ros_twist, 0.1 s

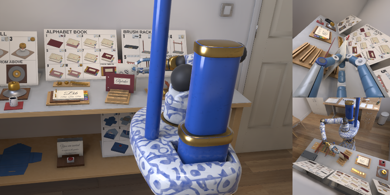R 558 87 939, 27 94 -21, 96 -28 0, 0, tips 0 -7 147, 5 5 146, -5 5 146. Base. Camera -970 426 1476, 88 -24 -41, -23 -97 6

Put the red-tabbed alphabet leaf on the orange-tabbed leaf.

twist: {linear: {x: 0.000, y: 0.000, z: 0.070}, angular: {x: 0.00, y: 0.00, z: 0.00}}
gripper: {position: 0.029}
thumb: {thumb_x: 0.000, thumb_y: 0.000, thumb_z: 0.000}
index: {index_x: 0.000, index_y: 0.000, index_z: 0.000}
middle: {middle_x: 0.000, middle_y: 0.000, middle_z: 0.000}
cmd_vel: {linear: {x: 0.000, y: 0.000}, angular: {z: 0.00}}
